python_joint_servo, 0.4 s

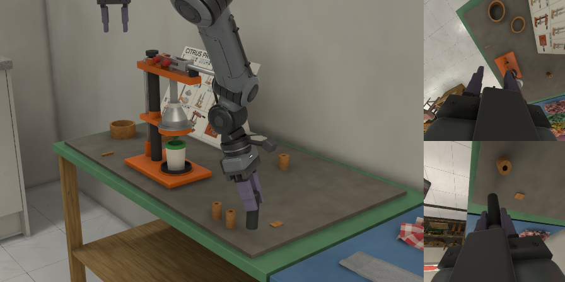R joints 49 63 -101 91 -37 -35 -9, 362 -455 876, 16 -24 -96, 87 48 3, 29. L joints 118 45 -129 121 -64 7 -146, 415 246 1182, 0 0 -100, 80 -60 0, 47. Torso joints 642. Base. Camera -472 -1411 1467, 57 75 -33, 80 -60 -1
right.servo_j([0.851, 1.100, -1.761, 1.592, -0.646, -0.607, -0.155])
right.gripper.move(0.029)
left.servo_j([2.051, 0.778, -2.253, 2.104, -1.122, 0.126, -2.542])
left.gripper.move(0.047)
torso.move(0.642)
base.move(0.000, 0.000, 0.000)

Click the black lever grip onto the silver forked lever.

right.servo_j([0.917, 1.261, -1.617, 1.642, -0.752, -0.094, -0.100])
right.gripper.move(0.000)
